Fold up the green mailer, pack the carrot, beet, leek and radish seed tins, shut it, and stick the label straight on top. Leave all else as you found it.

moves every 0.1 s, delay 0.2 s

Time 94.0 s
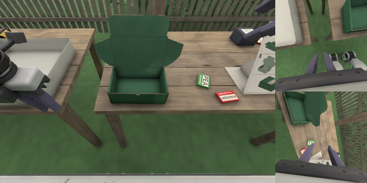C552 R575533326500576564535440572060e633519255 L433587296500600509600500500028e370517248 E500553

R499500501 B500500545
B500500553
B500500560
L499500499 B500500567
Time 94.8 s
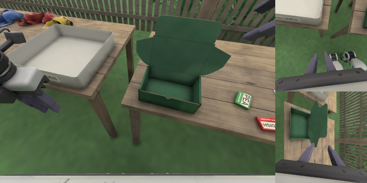C552 R574533327500577564535440572060e633519256 L432587296500600509600500500028e370517247 E500553

B500500578
B500500576
B500500572
B500500566
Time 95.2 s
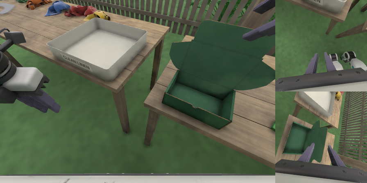C552 R574533327500577564534440572060e633519256 L433587296500600509600500500028e370517247 E500553

B500500560
B500500552
R501500500 B500500544
L501500501 B500500535
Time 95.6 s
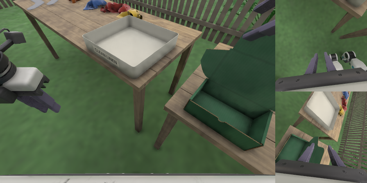C552 R574533327500577564535440572060e632519258 L433587296500600509600500500028e370517245 E500553

R501500499 B500500525
B500500515
R501500499 B500500506
B497500505
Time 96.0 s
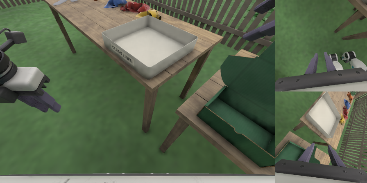C552 R575533327500577564535440572060e633519256 L433587296500600509600500500028e371517247 E500553

B491500510
B485499518
B480499525
R500500500 B475499532
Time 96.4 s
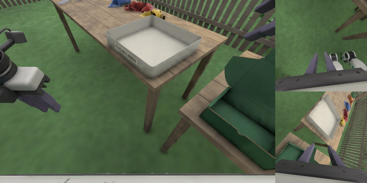C552 R575533326500577564535440572060e634520255 L433587296500600509600500500028e371517248 E500553

B469499539
R499499500 B464499545
R499499499 B460499550
B456498555
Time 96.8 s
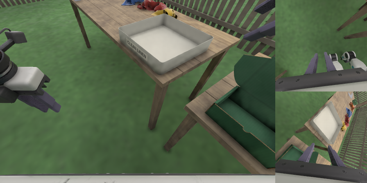C552 R575533327500577564535440572060e633519255 L433587296500600509600500500028e370517243 E500553

B452497561
L500499499 B449496566
B446496569
R500500500 B443496573
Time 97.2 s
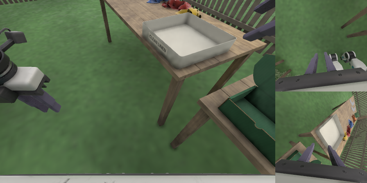C552 R574533327500577564534440572060e632519256 L433587296500600509600500500028e370517241 E500553

L500500499 B440496576
B438496578
R500500500 B436496580
R500500500500499500500 L500500500 B435495582
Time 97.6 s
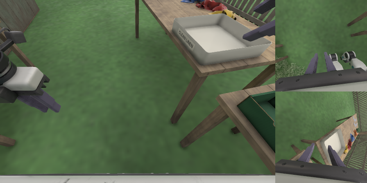C552 R574533327500577564534440572060e633519256 L433587296500600509600500500028e371517247 E500553

B435495583
B435495583
B435495583
B435495582
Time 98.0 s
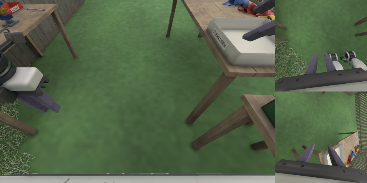C552 R574533327499577564534440572060e633519256 L433587296500600509600500500028e370518247 E500553

B437495580
B439495577
B441496575
B443496572
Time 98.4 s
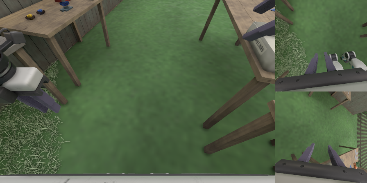C552 R574533327499577564534440572060e633519256 L433587296500600509600500500028e370518247 E500553

B447497568
R501500500 B450497563
L501500501 B454497559
B458498554
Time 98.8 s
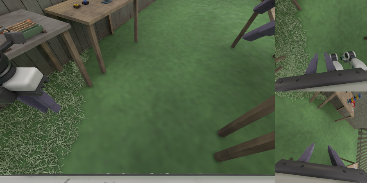C552 R574533327499577564534440572060e632519256 L433587296500600509600500500028e370518242 E500553

B462499548
B466499542
R501500500 B471499536
B477499530
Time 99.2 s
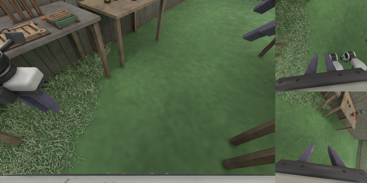C552 R574533327499577564534440572060e634519256 L433587296500600509600500500028e371517248 E500553

L501500501 B482500523
R500501501 B488500516
R501501500500501500500 B493500509
B497500502
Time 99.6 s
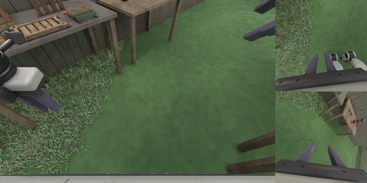C552 R575533327499577564534440572060e633520256 L433587296500600509600500500028e370517247 E500553

B496500494
B492500485
B486500477
R501499498 L501500500e501495500 B480501469
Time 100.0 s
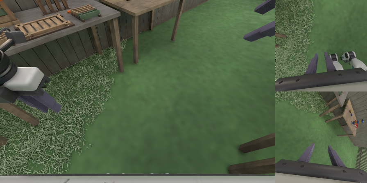C552 R575533326500577564534440572060e634519255 L433587296500600509600500500028e371517247 E500553

B475501461
L500499500500501500500 B471501454
B467501448
B463502442
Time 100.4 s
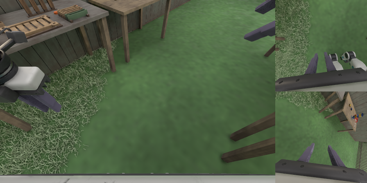C552 R575533326500577564534440572060e634519255 L433587296500600509600500500028e371516248 E500553

R500500499 L500500500 B459503436
B457503431
B454503427
R501500500 L501500500 B452503423
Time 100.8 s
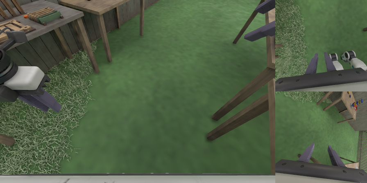C552 R575533326500577564534440572060e635520249 L433587296500600509600500500028e372516249 E500553

B451504421
B450504419
B449504419
B449504419
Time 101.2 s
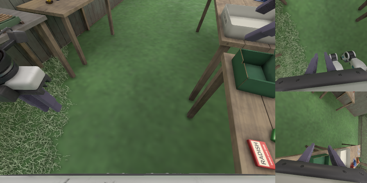C552 R575533326500577564534440572060e634520255 L433586296500600509600500500028e371515248 E500553

B450504420
B452503422
B453503425
B455503428
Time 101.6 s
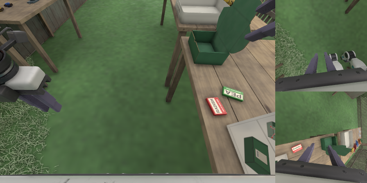C552 R575533326500576564534440572060e634520255 L433586296500600509600500500028e371515248 E500553

L499500500 B458503432
B461502438
R499500501 B465502444
B469502450
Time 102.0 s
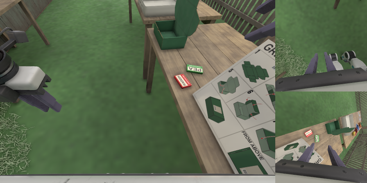C552 R575533326500576564534440572060e635520250 L433586296500600509600500500028e372516249 E500553

B473501456
B478500464
L500500500 B483500472
R499501501 B488501480
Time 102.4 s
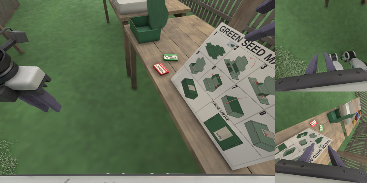C552 R575533326500576564534440572060e634520252 L433586296500600509600500500028e372516249 E500553

L499501500 B492500488
R498500501 L499500500
hold
hold
